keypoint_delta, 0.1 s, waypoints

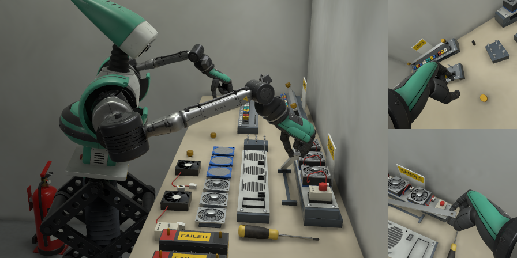R 265 446 1162, 4 95 31, 99 -1 -11, 4, tips 15 33 124, 16 60 125, 7 45 63, -10 42 56, -22 42 51. L 114 498 1914, 1 100 0, -99 1 -15, 18, tips 15 -24 125, 16 -70 125, 6 -44 74, -10 -40 66, -22 -40 59. Base. Camera 1509, 0 31 95, 100 1 0

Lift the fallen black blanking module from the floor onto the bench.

R505414552507490525498490525t502520492i503481492m500499500r500500500l501500501 L500500500505500501496500500t500500500i500500500m500500500r500499500l500500500 B500500500
